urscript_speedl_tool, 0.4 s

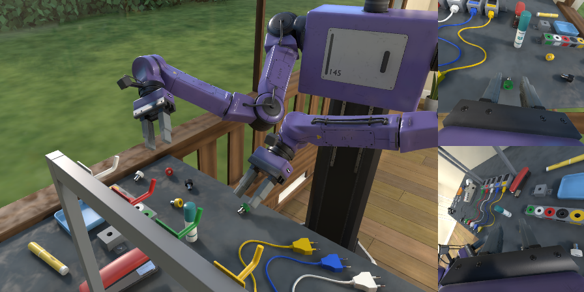R -148 385 672, 17 57 -80, -87 46 14, 36. L 63 507 610, -62 60 -51, -64 0 77, 40. Camera 548, 0 51 86, 100 1 0

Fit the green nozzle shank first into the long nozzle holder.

speedl(in_tool([0.000, 0.000, 0.000, 0.00, 0.00, 0.00]), a=5) # right
rq_move(156) # right
speedl(in_tool([0.024, -0.002, 0.005, 0.08, -0.67, -0.09]), a=5) # left
rq_move(162) # left
